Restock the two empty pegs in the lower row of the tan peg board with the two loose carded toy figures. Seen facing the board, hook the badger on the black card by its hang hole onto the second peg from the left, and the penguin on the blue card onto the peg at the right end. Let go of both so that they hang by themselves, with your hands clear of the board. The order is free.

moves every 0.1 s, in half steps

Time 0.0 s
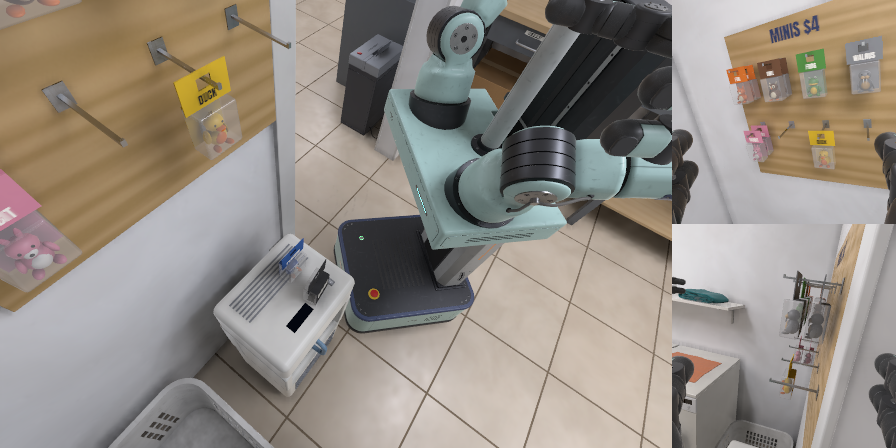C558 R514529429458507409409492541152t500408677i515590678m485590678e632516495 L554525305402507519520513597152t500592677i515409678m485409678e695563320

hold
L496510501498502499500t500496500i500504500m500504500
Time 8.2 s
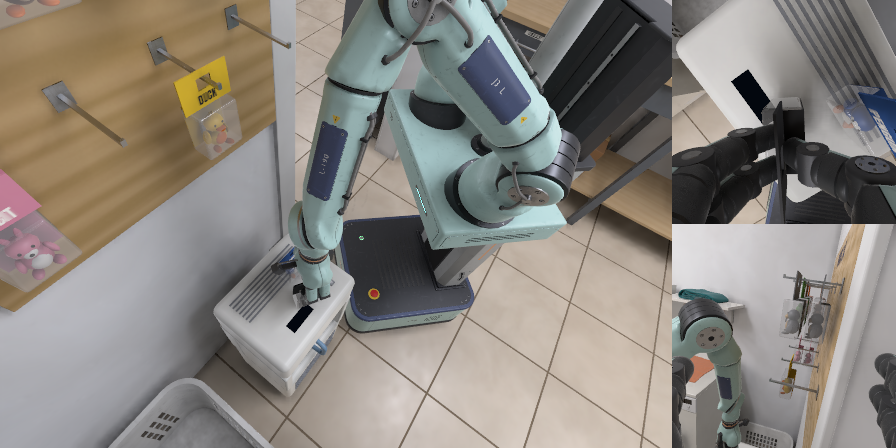C558 R514529429458507409409492541152t500408677i515590678m485590678e632516495 L506687323500600500460500592000t500509676i515490677m485490677e528537354

L500506500t500491496i500507497m500507497
L500504500500500500500t500500499i500501500m500501500
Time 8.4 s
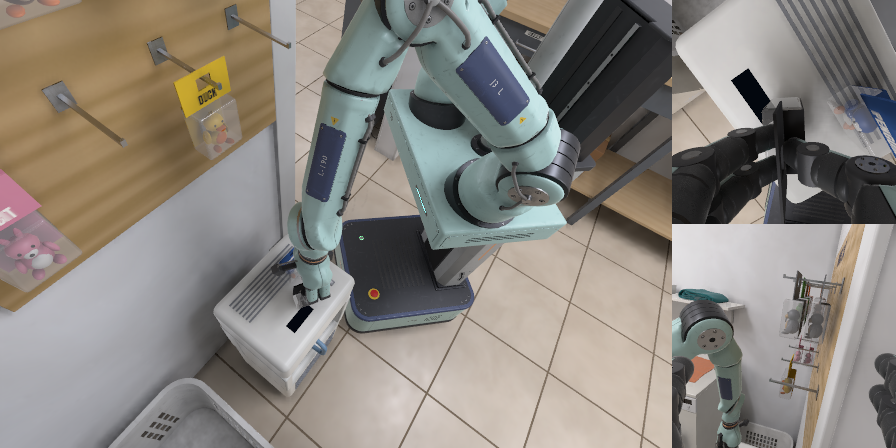C558 R514529429458507409409492541152t500408677i515590678m485590678e632516495 L506688323500600500459500591000t500509676i515490677m485490677e528538354

Lt500501500i500499500m500499500
hold
Lt500500499i500499500m500499500
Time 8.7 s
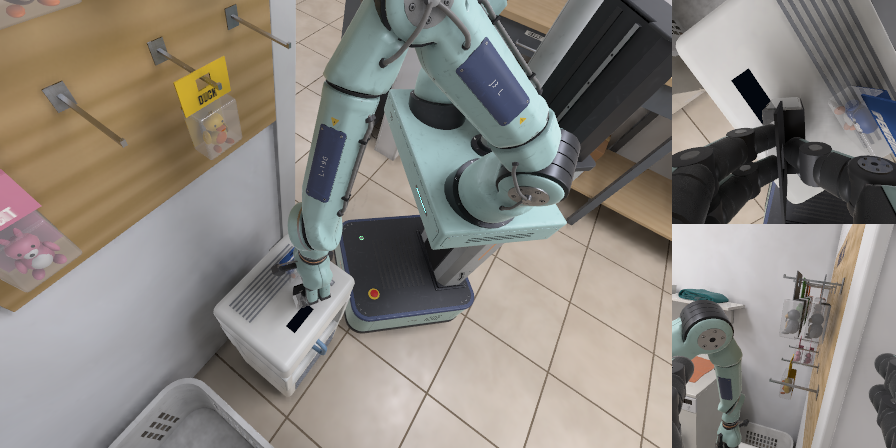C558 R514529429458507409409492541152t500408677i515590678m485590678e632516495 L506688323500600500459500591001t500511676i515488678m485488678e528538354

Lt500501500i500499500m500499500
Lt500505500i500495500m500495500
Lt500509500i500493500m500493500
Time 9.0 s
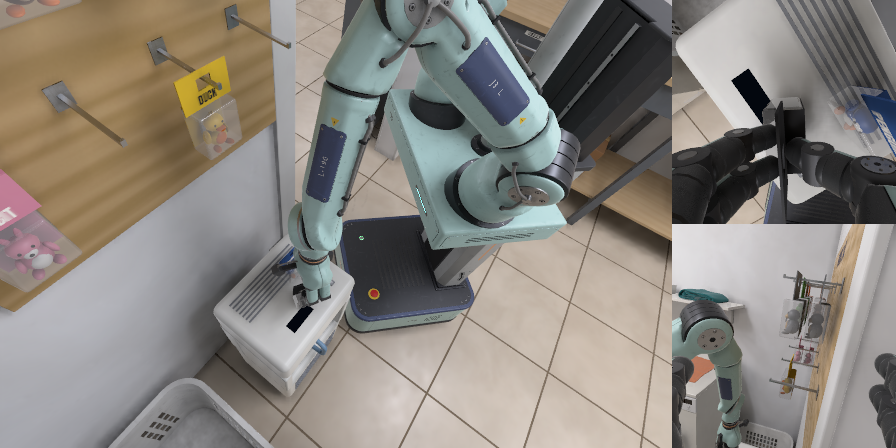C558 R514529429458507409409492541152t500408677i515590678m485590678e632516495 L506688323500600500459500591006t500514676i515486678m485486678e528538354

Lt500508500
Lt500504500i500497500m500497500
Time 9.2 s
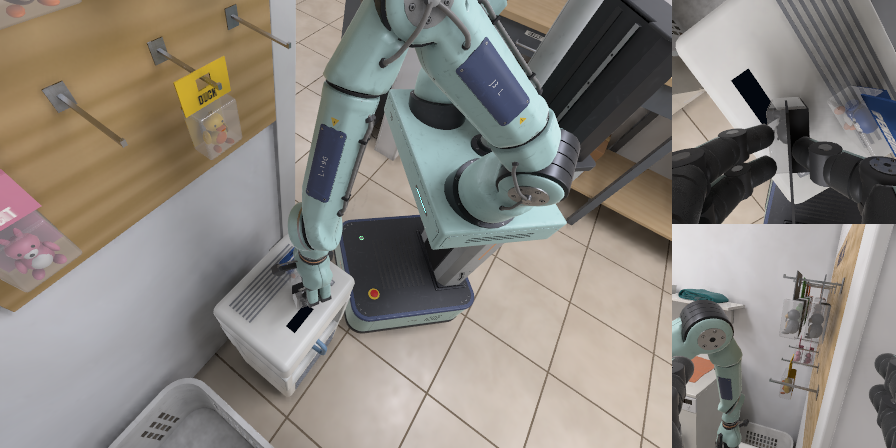C558 R514529429458507409409492541152t500408677i515590678m485590678e632516495 L506688323500600500459500591015t500520676i515482678m485482678e528538354

hold
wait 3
L500482500t500505500i500495500m500495500
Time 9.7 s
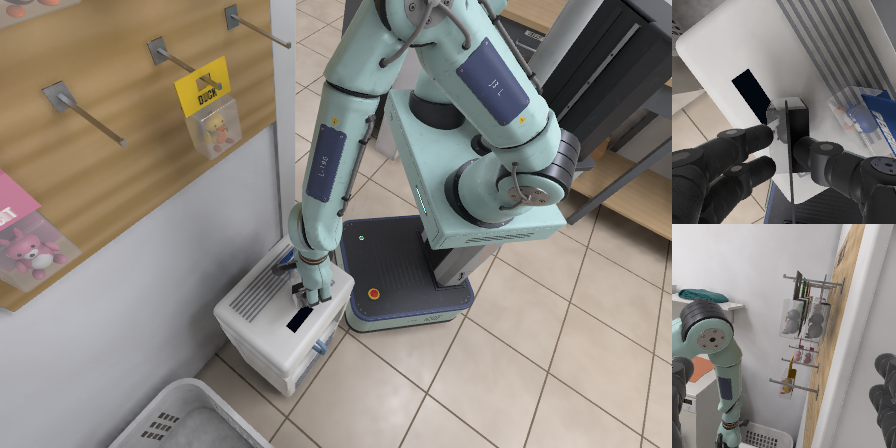C558 R514529429458507409409492541152t500408677i515590678m485590678e632516495 L506688323500600500459500591016t500520676i515482678m485482678e528538354

L500462500t500508500i500492500m500492500
L502440501t500511500i500489500m500489500
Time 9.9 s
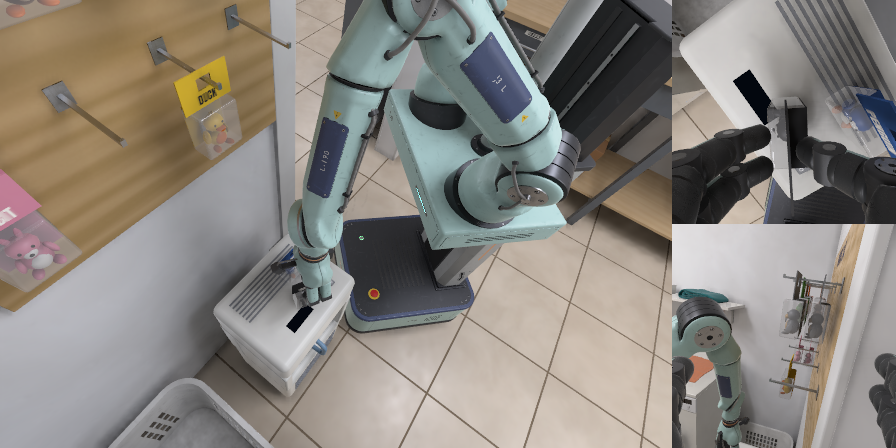C558 R514529429458507409409492541152t500408677i515590678m485590678e632516495 L505684323499600500460500591023t500524676i515478678m485478678e530536356

L503430499t500511500i500489500m500489500
L503438492502504501500t500511500i500488500m500488500
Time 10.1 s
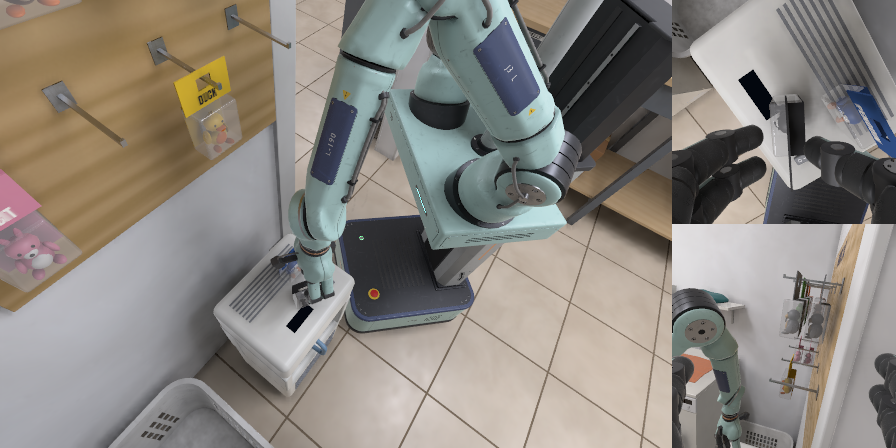C558 R514529429458507409409492541152t500408677i515590678m485590678e632516495 L506677323499600500459500591037t500531676i515471678m485471678e534531359

L507456486502510505500t500511500i500488500m500488500
L510474478505518510500t500511500i500488500m500488500
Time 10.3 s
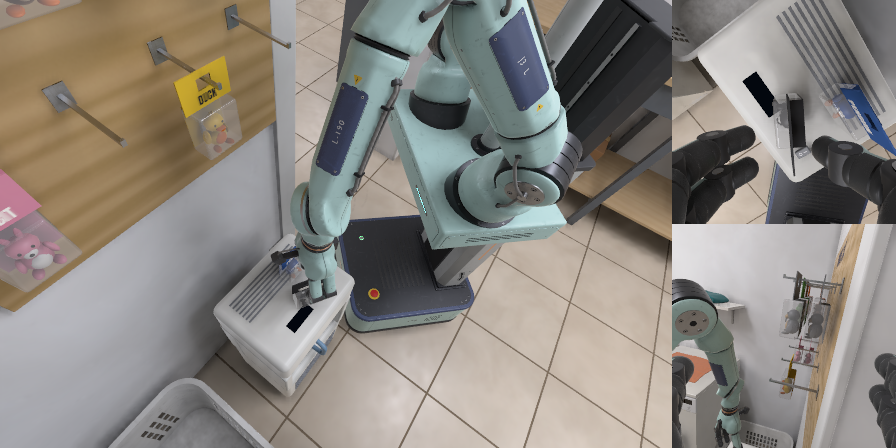C558 R514529429458507409409492541152t500408677i515590678m485590678e632516495 L506672321497600501462498593051t500538676i515464678m485464678e538527357

L512486477505526515500t500511500i500489500m500489500
L512494479507530517500t500512500i500489500m500489500
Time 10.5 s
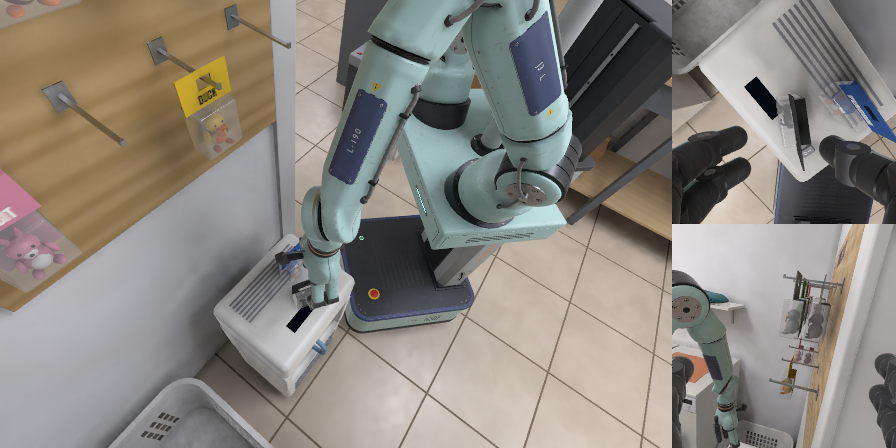C558 R514529429458507409409492541152t500408677i515590678m485590678e632516495 L507670319493600504471494596065t500544676i515457678m485457678e542523348

L511498481508530520500t500512500i500489500m500489500
L509498480510530520500t500511500i500489500m500489500e548486381
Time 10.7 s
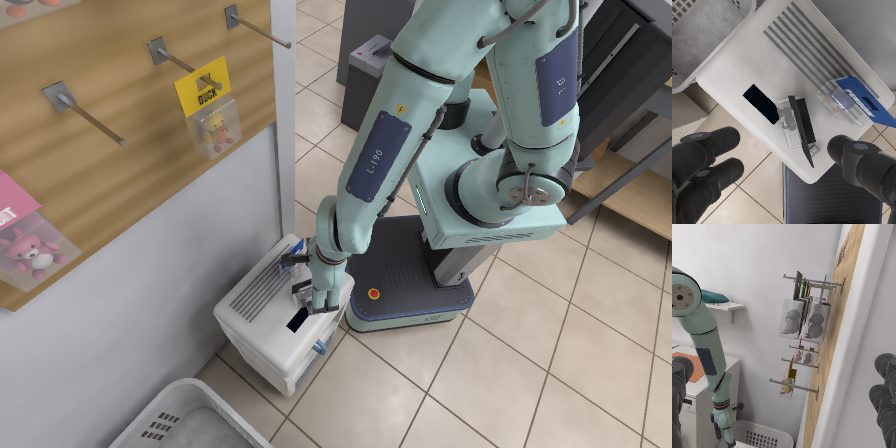C558 R514529429458507409409492541152t500408677i515590678m485590678e632516495 L508670317486599507483490598079t500552676i515451678m485451678e547521336

L509498480508530520500i500492500m500492500e548494394
L509498482508530520500e547500404
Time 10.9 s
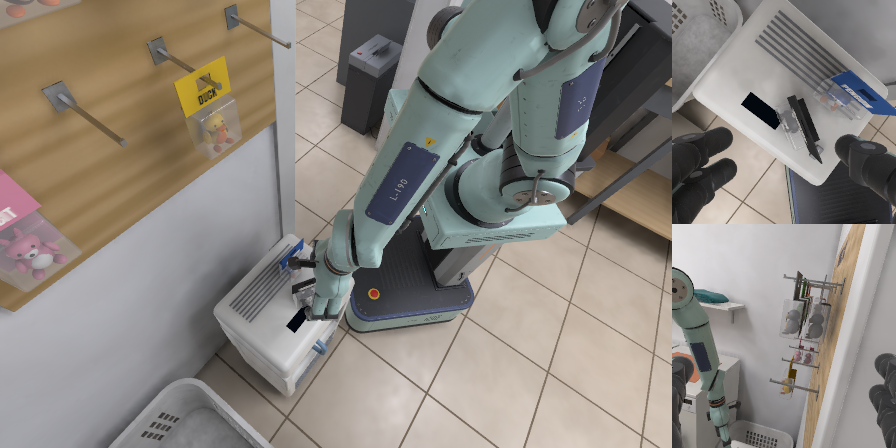C558 R514529429458507409409492541152t500408677i515590678m485590678e632516495 L509670316482598511491487599088t500557676i515446678m485446678e552520325

L509498482508528520500e544506412
L509498482510530520500e537510424
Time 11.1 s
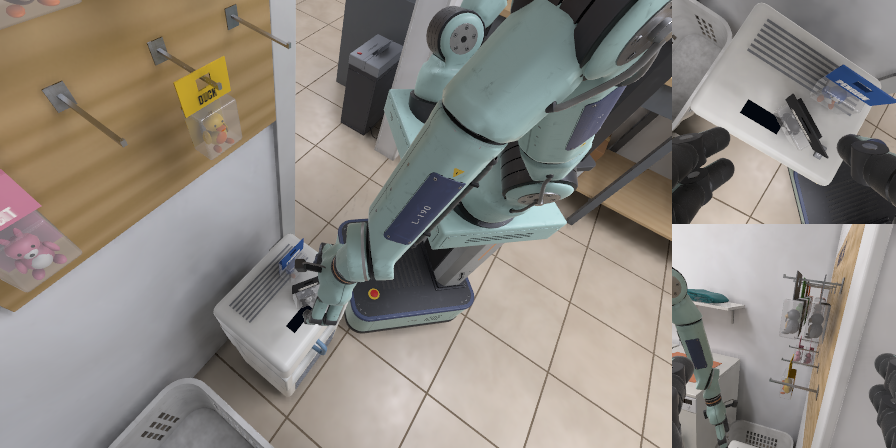C558 R514529429458507409409492541152t500408677i515590678m485590678e632516495 L510670314475596517506484599093t500558676i515443678m485443678e557521316

L509500482510530520500
L508502484508530520500
